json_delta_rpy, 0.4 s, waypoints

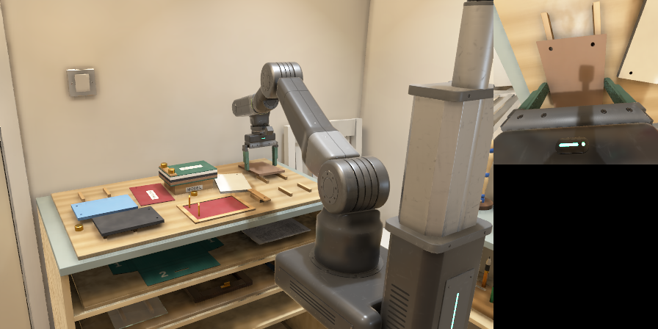R 746 -207 40, -9 -1 -100, 7 100 -1, 110. Base. Camera -579 655 550, 82 -49 -31, -51 -86 1

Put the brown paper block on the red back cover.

{"arm": {"position": {"x": 1.5, "y": -1.3, "z": 0.3}, "rotation": {"roll": -1.1, "pitch": 0.2, "yaw": 0.7}}}
